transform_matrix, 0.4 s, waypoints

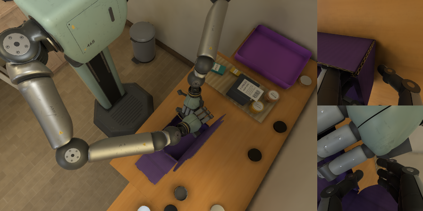R 605 113 104, 22 85 -48, 11 47 88, 27, tips 0 -23 144, 23 21 146, 0 22 146, -23 22 146. L 552 105 28, 32 -29 -90, 13 96 -27, 28, tips 0 24 144, 23 -22 147, 0 -22 146, -23 -22 146. Base. Camera 618 -241 957, -24 28 -93, 75 66 0
right matrix: -0.971 0.107 0.215 0.605 0.240 0.466 0.851 0.113 -0.009 0.878 -0.478 0.104; gripper: 0.027; thumb: 0.000 -0.023 0.144; index: 0.023 0.021 0.146; middle: 0.000 0.022 0.146; ring: -0.023 0.022 0.146
left matrix: -0.940 0.128 0.316 0.552 0.031 0.955 -0.294 0.105 -0.340 -0.266 -0.902 0.028; gripper: 0.028; thumb: 0.000 0.024 0.144; index: 0.023 -0.022 0.147; middle: 0.000 -0.022 0.146; ring: -0.023 -0.022 0.146
base: 0.000 0.000 0.000

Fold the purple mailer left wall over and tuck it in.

right matrix: -0.970 0.115 0.215 0.604 0.244 0.473 0.847 0.108 -0.004 0.873 -0.487 0.086; gripper: 0.057; thumb: 0.000 -0.054 0.146; index: 0.023 0.022 0.146; ring: -0.023 0.021 0.146
left matrix: -0.941 0.128 0.313 0.555 0.032 0.955 -0.295 0.108 -0.337 -0.268 -0.903 0.028; gripper: 0.029
